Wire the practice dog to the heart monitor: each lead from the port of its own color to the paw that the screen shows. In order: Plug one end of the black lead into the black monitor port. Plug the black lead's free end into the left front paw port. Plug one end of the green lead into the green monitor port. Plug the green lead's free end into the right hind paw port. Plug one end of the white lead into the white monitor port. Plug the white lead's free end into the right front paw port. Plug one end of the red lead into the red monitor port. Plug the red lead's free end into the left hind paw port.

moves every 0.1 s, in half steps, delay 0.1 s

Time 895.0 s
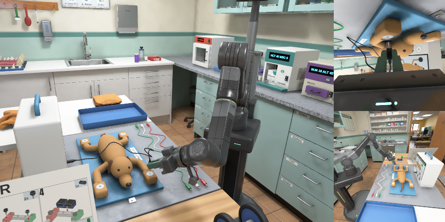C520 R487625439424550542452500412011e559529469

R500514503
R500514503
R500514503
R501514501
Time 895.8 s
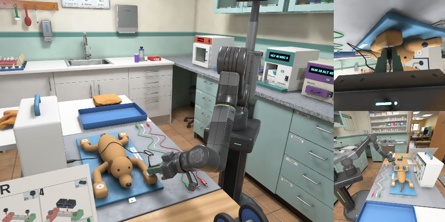C520 R486631439424549542451500413011e558533466

R499516501
hold
R499512501
R500506503
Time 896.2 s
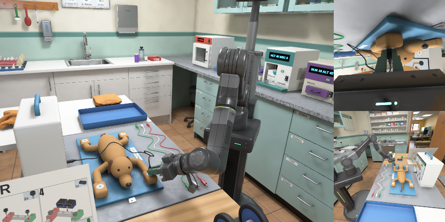C520 R486632439424548543451500413011e558534465

R500502503
R500498503
hold
hold
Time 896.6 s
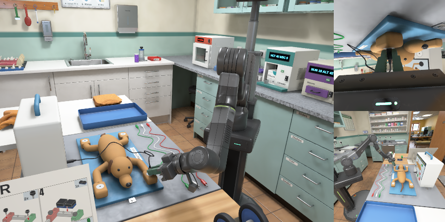C520 R486631439424550542451500413011e558533466

R501496501500500500510
R501496501500500500507
hold
R500498503
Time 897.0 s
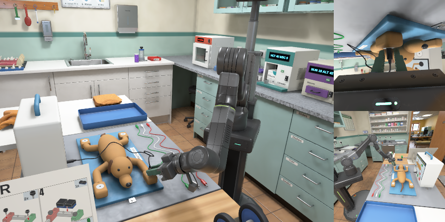C520 R486631439424550542451500413021e558533466

R509490498
R525474489
R536462484496502496500
R539460487490506485500
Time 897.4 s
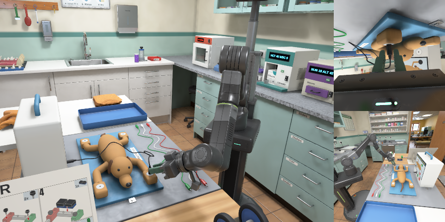C520 R490628438425550542451500413018e560531467

R537468494486512475500
R528478499483514472500
R523484501482514471500
R521486503480512472500
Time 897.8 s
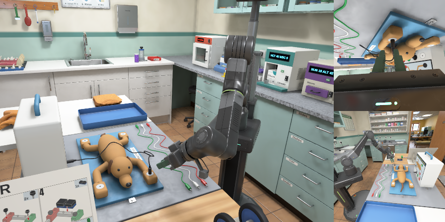C520 R497622436439567541444500417018e565523471

R521488503479512473500
R521490503479514473500
R521494500479514473500
R524500500479514473500
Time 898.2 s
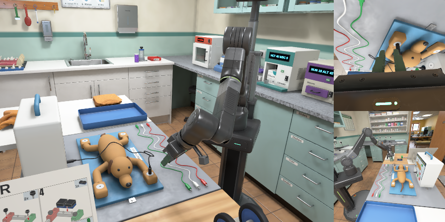C520 R501620436458584534436500423018e564516478

R524506500477514475500
R524510500477512475500
R526512499476512476500
R526516499476514476500
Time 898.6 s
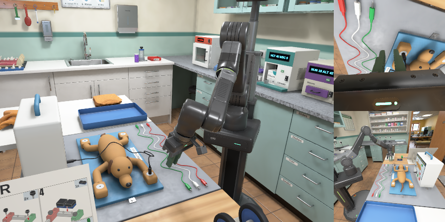C520 R507621435478595522429500429018e563511483

R526516499475514474500
R523516499473514476500
R523514499473512478500
R524514497474512480500
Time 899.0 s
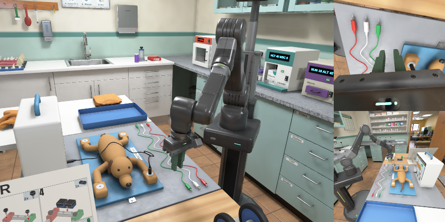C520 R512625435497600504422500437018e560509487

R524514497473514478500
R524514497471514480500
R524512497471512480500
R523510496471512483500
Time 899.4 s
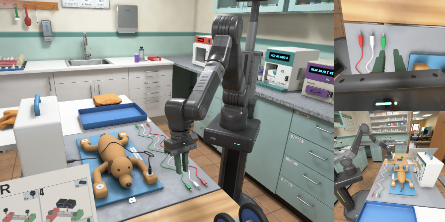C520 R517629434511598483416500445018e557506492

R521510497471514483500
R521510497473512484500
R516508497477510486500
R513506499482508489500
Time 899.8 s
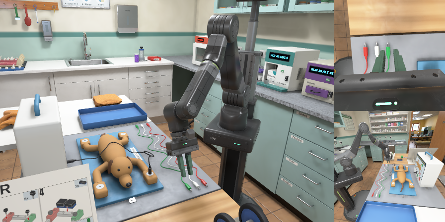C520 R521631432520590462412500453018e554505495

R507502499489504494500
R504500502496502498500
hold
R503498500
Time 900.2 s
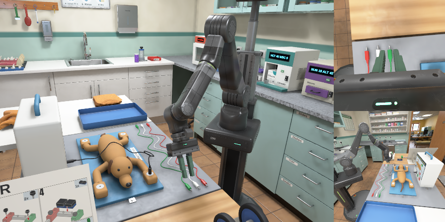C520 R522632432522587455410500456018e551506496

hold
R501508501
R501524501
R501534501
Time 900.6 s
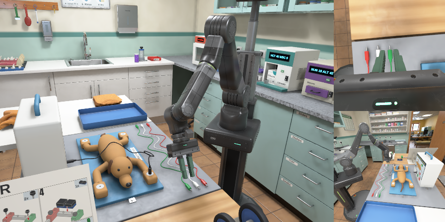C520 R523633432522587455410500456018e551506496

R501538501
R501534501
R501528501
R501518501
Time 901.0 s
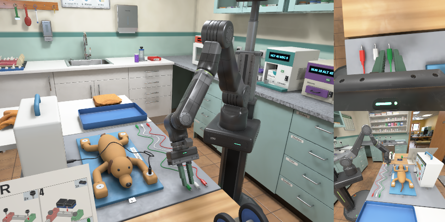C520 R523641432522587455410500456018e548511492

hold
R501500501
R501498501500500500482
hold
hold
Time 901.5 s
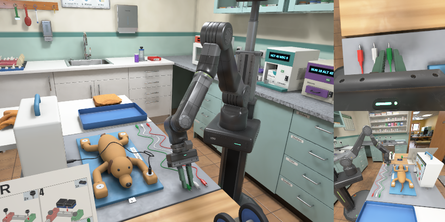C520 R523643432522587455410500456018e547512491

hold
hold
hold
R500474500500506500500
R496448501500514500500
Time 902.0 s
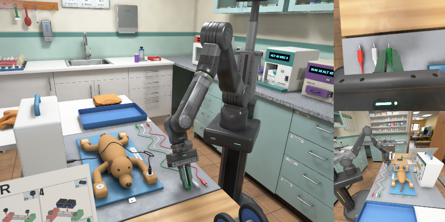C520 R523643432522587455410500456011e547512491

R479430513499524501500
R456428523500530500500
R431438534500534500500
R417454542500536500500
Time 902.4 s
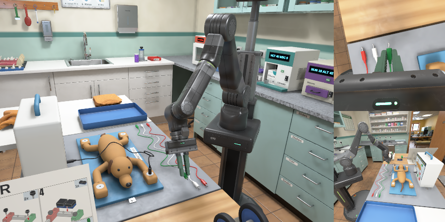C520 R517630434514586452404500472011e552504499

R411460547500536500500
R408462547501536501500
R407466545501536501500
R405472541499536501500
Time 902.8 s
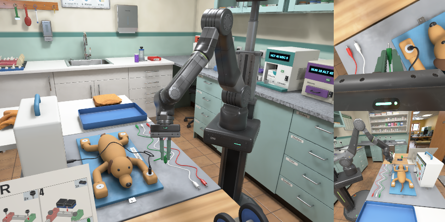C520 R496620445499587450400501502011e548499510

R404478539499538501500
R401482539500538500500
R399484536501536501500
R397490535501536501500
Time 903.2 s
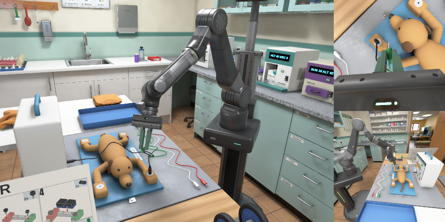C520 R474615454486586452405501530011e542501513

R397494532501536501500
R397496532499536501500
R399498531499536501500
R398500529501536501500
